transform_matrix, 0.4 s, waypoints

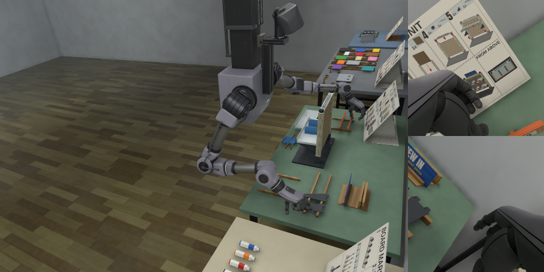R 351 -303 85, 26 -12 -96, 96 12 25, 64, tips 15 -7 124, 25 100 126, 5 43 74, -11 40 66, -27 37 59. L 459 696 84, 1 -5 -100, -100 -8 -1, 26, tips 15 -26 124, 22 -67 125, 5 -67 126, -11 -40 66, -27 -38 60. Base. Camera 589 -1370 1095, -47 74 -49, 87 49 -10
right matrix: -0.081 0.961 0.264 0.351 0.986 0.115 -0.117 -0.303 -0.143 0.251 -0.957 0.085; gripper: 0.064; thumb: 0.015 -0.007 0.124; index: 0.025 0.100 0.126; middle: 0.005 0.043 0.074; ring: -0.011 0.040 0.066; little: -0.027 0.037 0.059
left matrix: 0.076 -0.997 0.015 0.459 -0.996 -0.077 -0.045 0.696 0.046 -0.011 -0.999 0.084; gripper: 0.026; thumb: 0.015 -0.026 0.124; index: 0.022 -0.067 0.125; middle: 0.005 -0.067 0.126; ring: -0.011 -0.040 0.066; little: -0.027 -0.038 0.060
base: 0.000 0.000 0.000

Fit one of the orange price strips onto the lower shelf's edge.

right ring: -0.011 0.041 0.066
left matrix: 0.004 -1.000 0.000 0.425 -1.000 -0.004 0.001 0.728 -0.001 0.000 -1.000 0.070; ring: -0.012 -0.041 0.065; little: -0.027 -0.037 0.059
